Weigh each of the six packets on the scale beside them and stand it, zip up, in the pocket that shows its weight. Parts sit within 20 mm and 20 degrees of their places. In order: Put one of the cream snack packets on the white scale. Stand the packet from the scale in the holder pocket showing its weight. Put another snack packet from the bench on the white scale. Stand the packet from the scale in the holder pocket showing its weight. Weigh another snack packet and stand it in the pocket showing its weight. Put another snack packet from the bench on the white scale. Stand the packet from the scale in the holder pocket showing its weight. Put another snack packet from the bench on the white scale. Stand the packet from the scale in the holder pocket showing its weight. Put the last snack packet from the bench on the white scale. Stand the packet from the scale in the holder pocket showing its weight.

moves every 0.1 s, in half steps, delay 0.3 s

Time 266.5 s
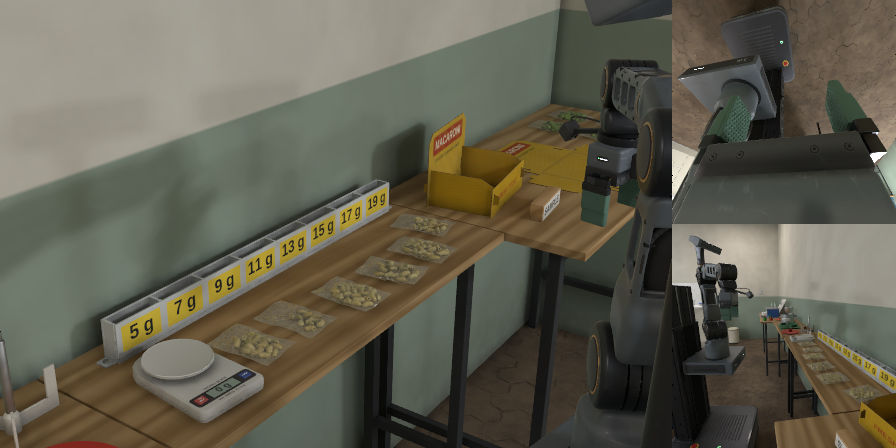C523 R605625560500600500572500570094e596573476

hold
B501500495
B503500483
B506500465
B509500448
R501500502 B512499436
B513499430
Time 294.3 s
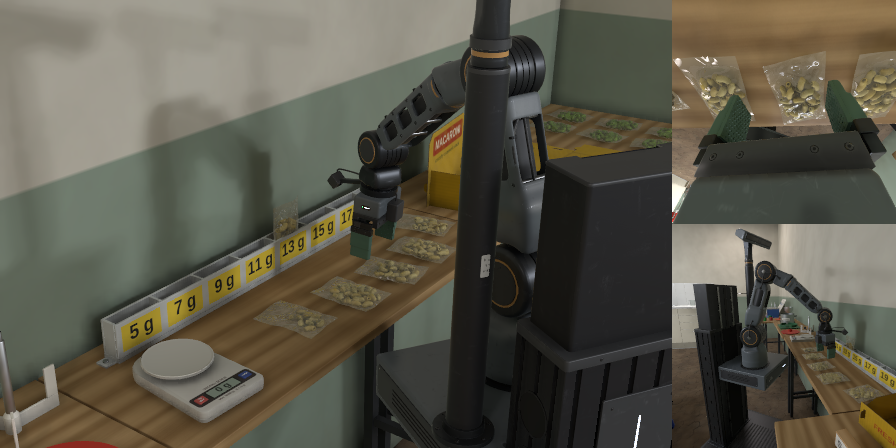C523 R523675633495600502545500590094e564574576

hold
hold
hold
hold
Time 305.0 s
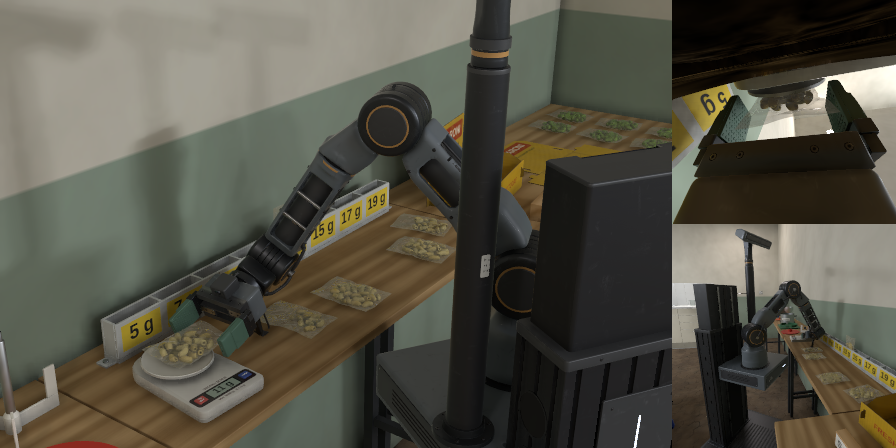C523 R447676552446534423582500443094e524593576

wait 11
R500500500500500500474
hold
hold
hold
hold
hold
hold
hold
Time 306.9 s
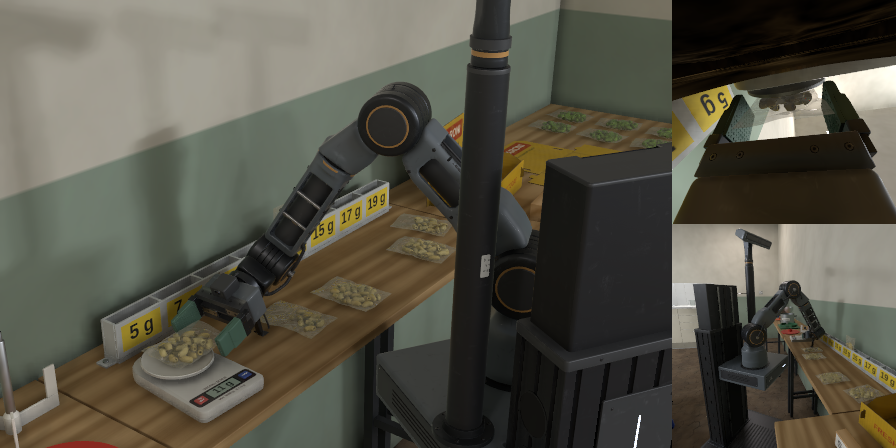C523 R447676552446534423582500443076e524593576

R500496500503500498500
R500490500512500492500
R501484502520500486500
R501478502526500482500
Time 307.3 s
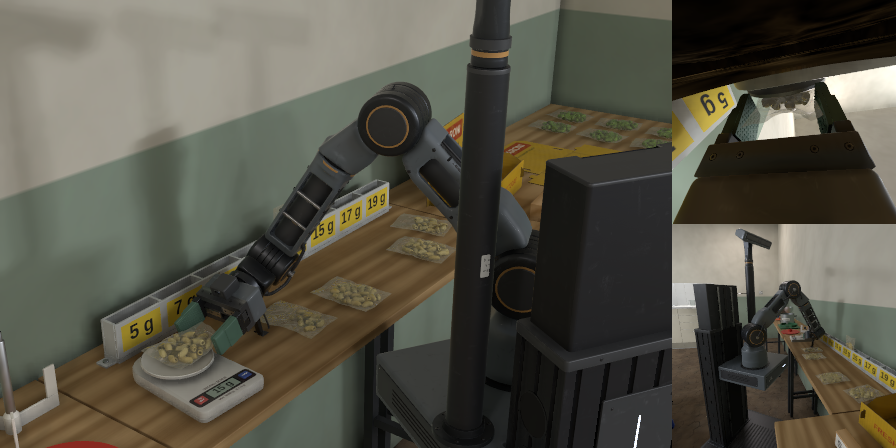C523 R447676552447535423582500443068e524593575

R500474500531500479500
R499474498533500477500
R499476498531500479500
R498476497531500479500
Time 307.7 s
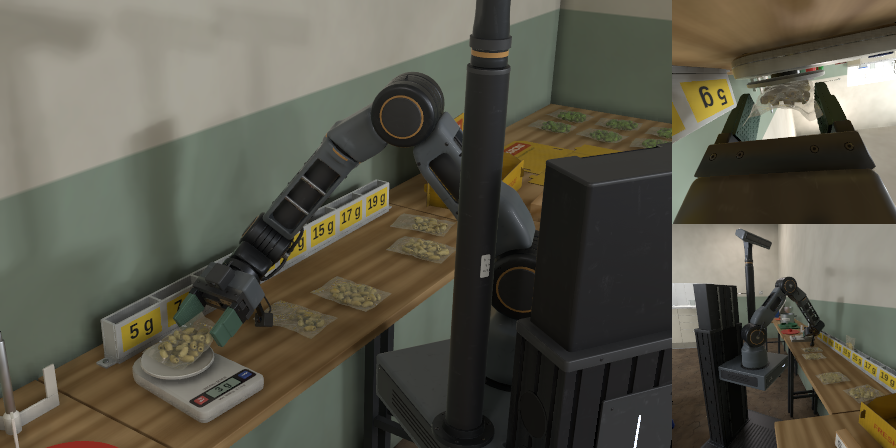C523 R447672552452554431582500443068e530587571

R497476495531500479500
R495478493533500477500
R494480495532500476500
R494480492530500477500
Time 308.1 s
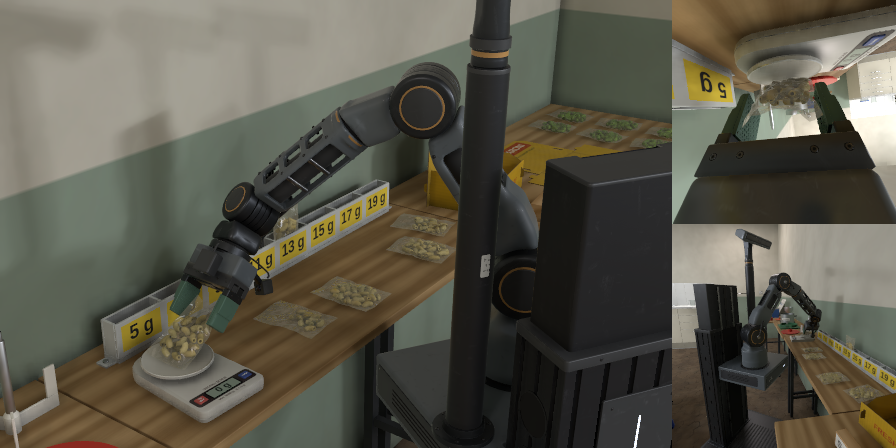C523 R446667552462576446582500443068e535583566

R494482492531498479500
R494480492533496477500
R494478492531492479500
R494476492532488480500
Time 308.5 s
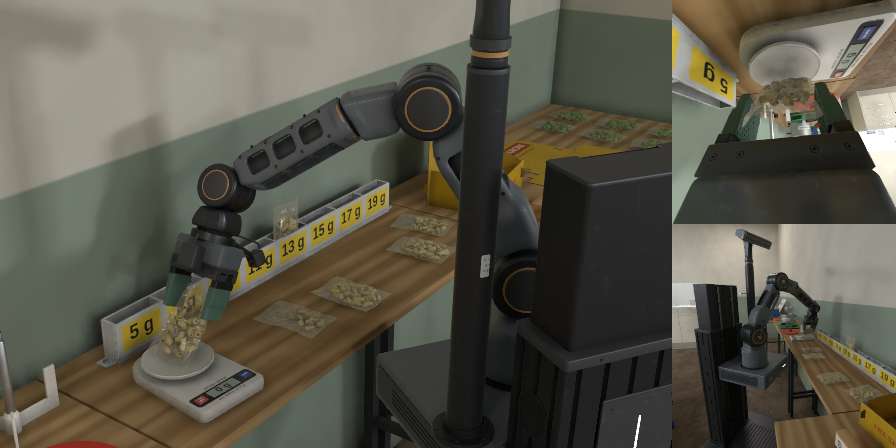C523 R445662550476591466582500443068e534583562

R495474493532486480500
R498472497532484480500
R500472500532480483500
R503472508531476486500
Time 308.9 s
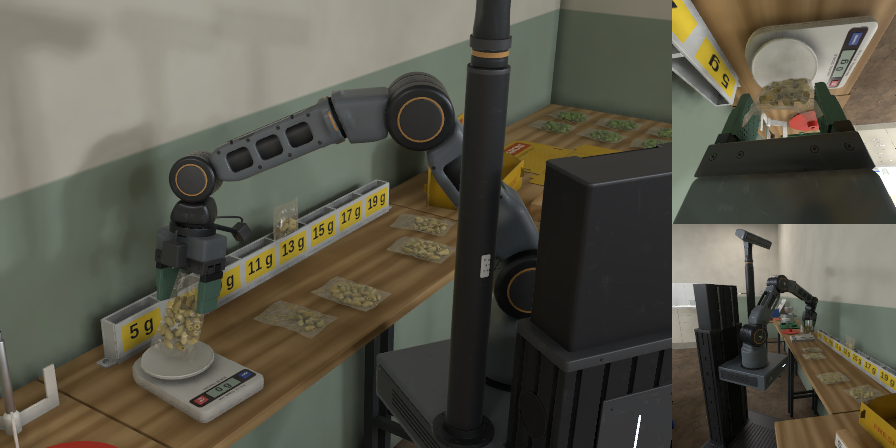C523 R444657548492599487586500450068e529586558

R508470519531470486500
R517474539531464489500
R526478560527458494500
R538484581518454498500
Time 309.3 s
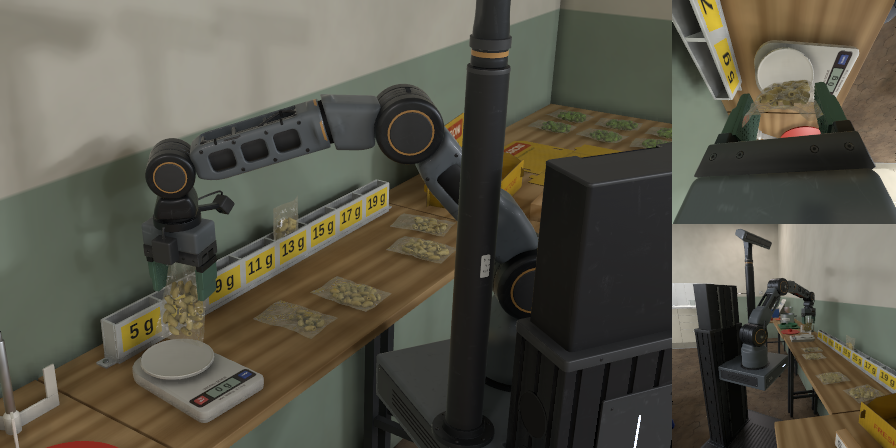C523 R445651550504599511594500465068e526589554

R546492595511452498500
R547496601506452498500
R547498601506452501500
R549498600506454501500
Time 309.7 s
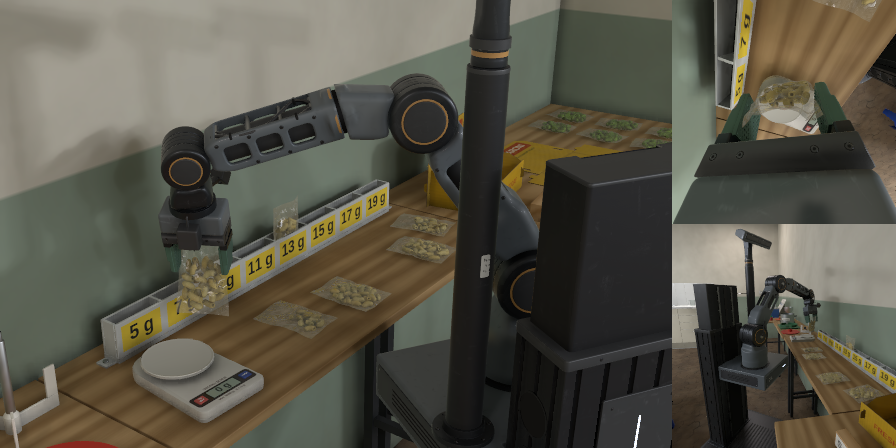C523 R451648563501597525600500493068e531585556

R549496600506452501500
R548496598506452501500
R548498598507452503500
R546498599507452503500
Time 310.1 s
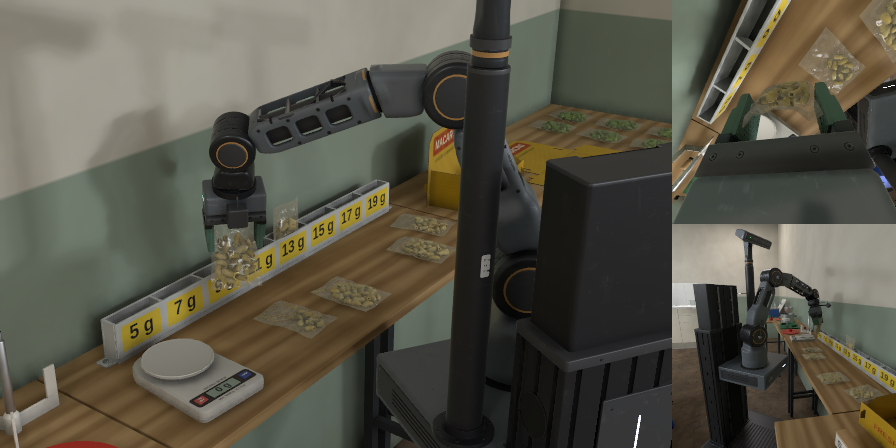C523 R461648585492596528596500528068e544578562

R538496598505452504500
R515496596504450502500
R491500586504454502500
R472502565503464501500
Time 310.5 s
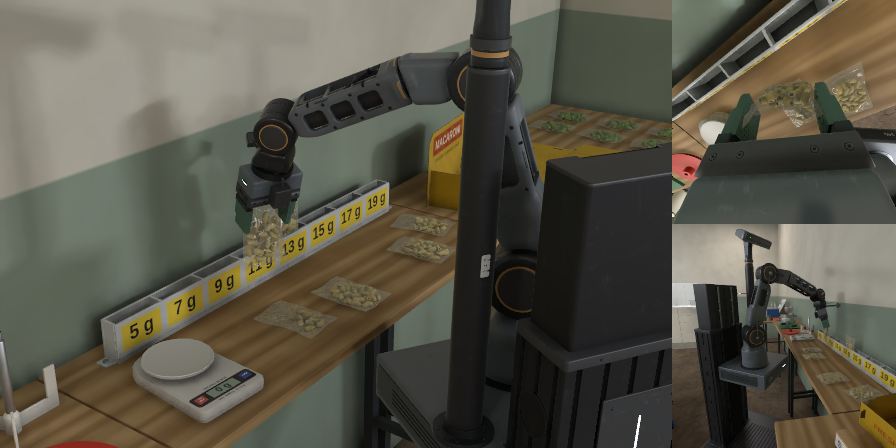C523 R471647608478594526578501563068e557574566

R469500540500476500500
R479498519500488500500
hold
hold
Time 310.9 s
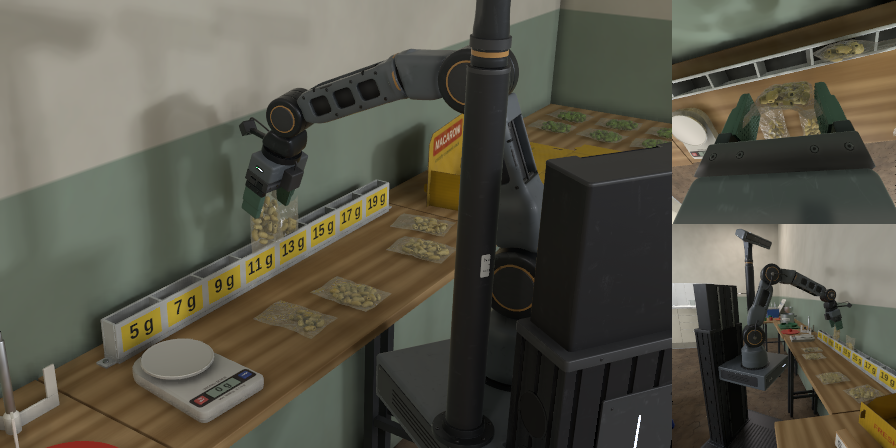C523 R467647622471594520558500581068e552576572

hold
hold
hold
hold
hold
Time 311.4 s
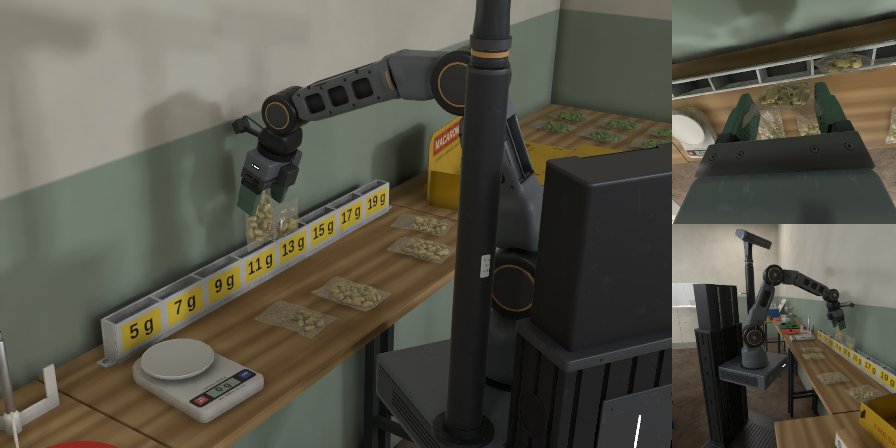C523 R466647623471593520557500582068e551577573

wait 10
R498500501501500502500
R493502505505500507500
R488506508508500512500
R485528510509500513500
R485550510508500512500
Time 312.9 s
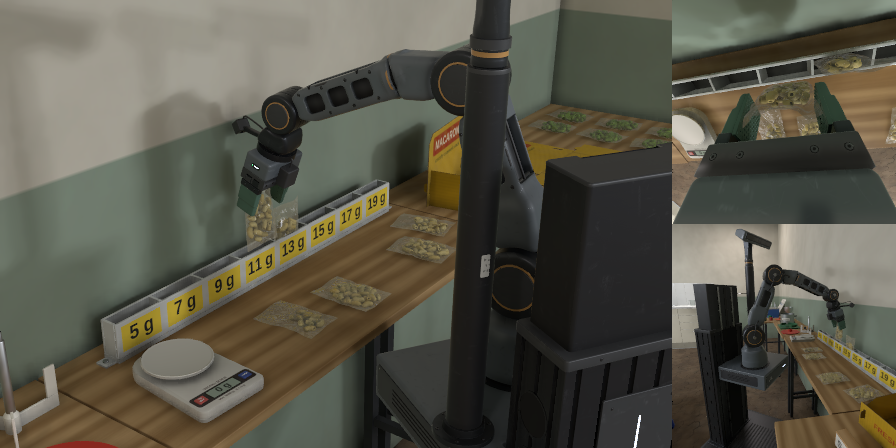C523 R466647623470593521557500582068e551577573

R490568507505500507500
R497570502
R500556500
R502538499500500500518
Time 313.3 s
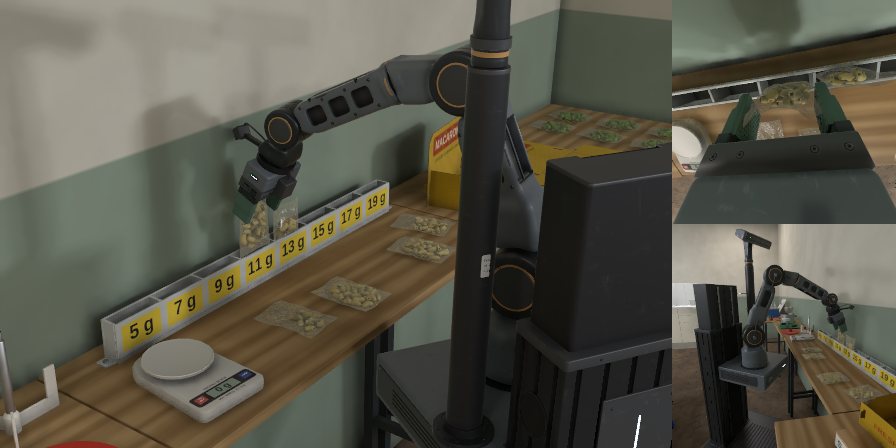C523 R463654625462589526557500582068e549578574

R502520499
hold
hold
hold
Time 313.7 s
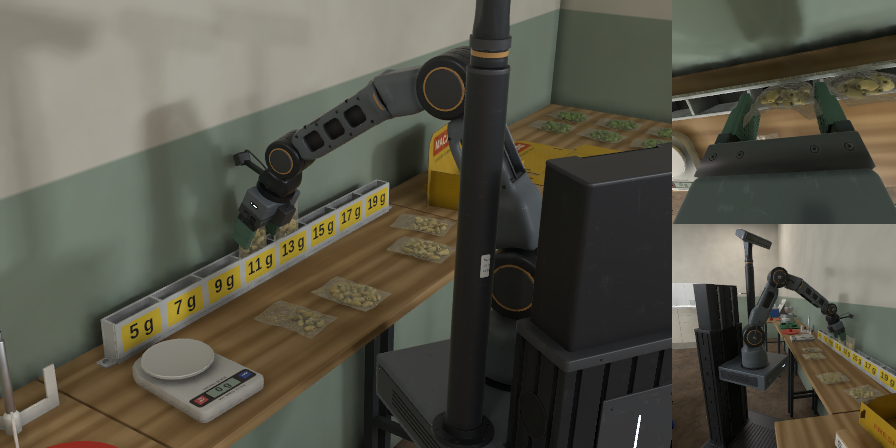C523 R463664625462589526557500582068e546579576

hold
hold
hold
hold
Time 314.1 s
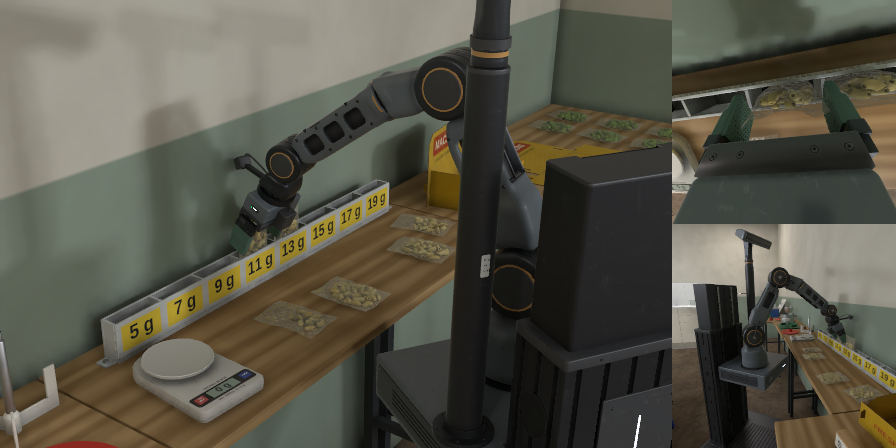C523 R463665625462589526557500582086e546579576

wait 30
R518492488498500497500
R540486473494500492500
R562478455491500487500
R573480440488500482508
R574486425486498480500
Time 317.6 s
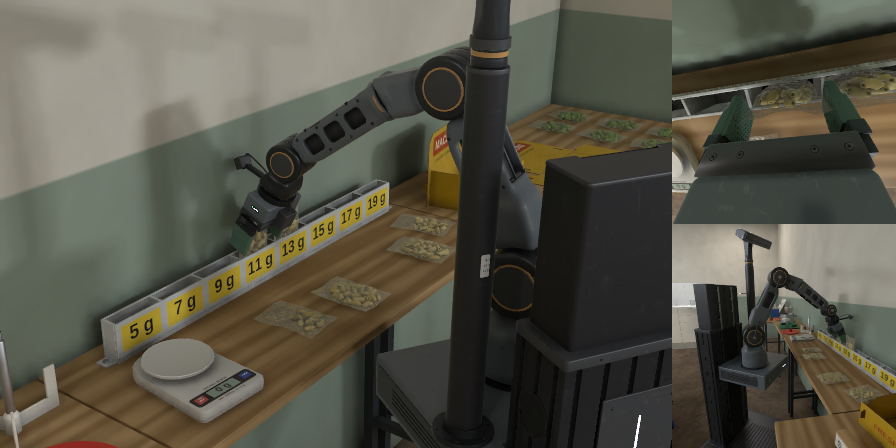C523 R465664624463590525557500582086e549578574

R569498414485496479500
R558518407484496477500
R544538409483496475500
R527558419483496475500
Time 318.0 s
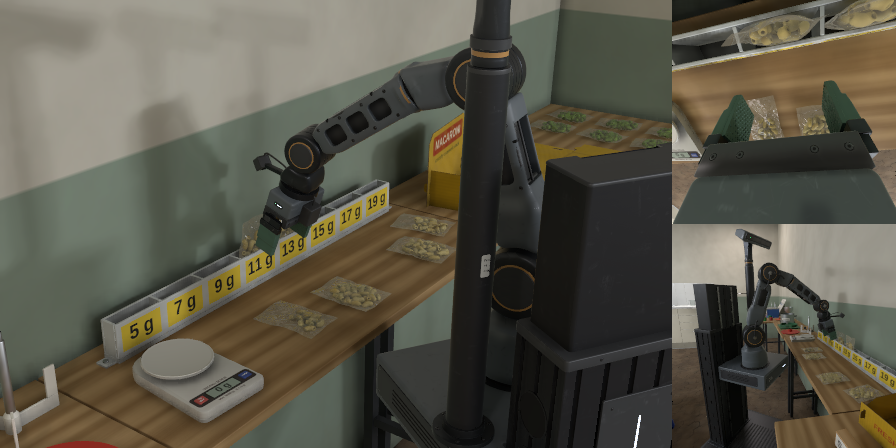C523 R480661610474595517556500583086e560574566

R512570429485496474500
R501564448488496479500
R496548466491498487500
R499526484494498495500
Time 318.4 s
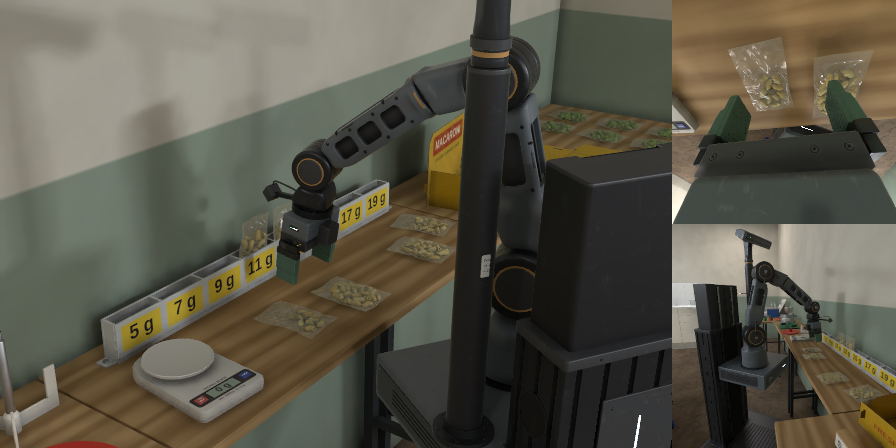C523 R488670592491599506554500584094e557574565

hold
hold
R500500500
hold
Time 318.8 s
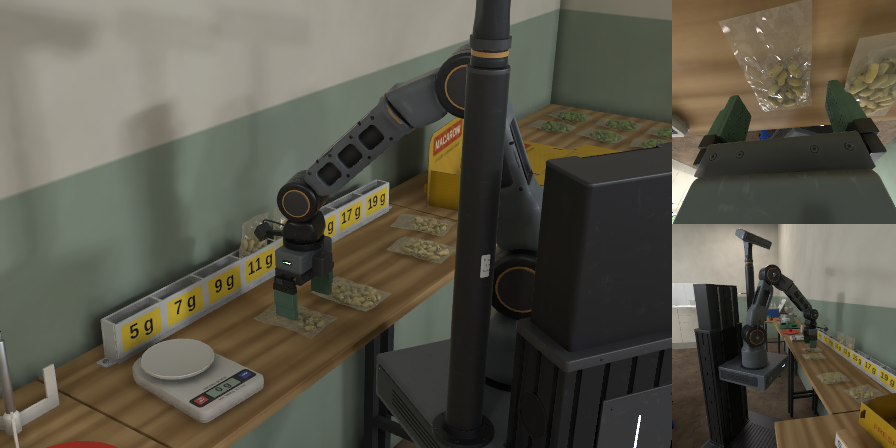C523 R487679586500600500552500585094e551576567

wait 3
R487512506
R476524511
R480534509499502498500
R491536504
